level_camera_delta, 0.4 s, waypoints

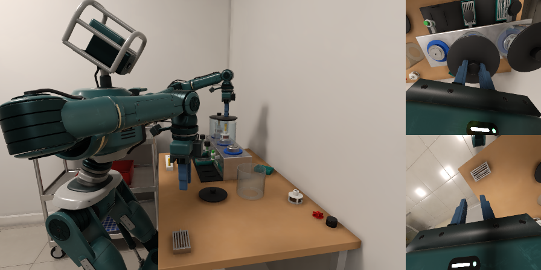R -46 274 566, 0 100 0, 16 0 99, 30. L 131 211 1283, 0 100 0, 18 0 98, 26. Base. Camera 504, 0 25 97, 100 0 0

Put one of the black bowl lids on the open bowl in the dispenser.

R500500500500500500500 L498511498500500500490 B500500500
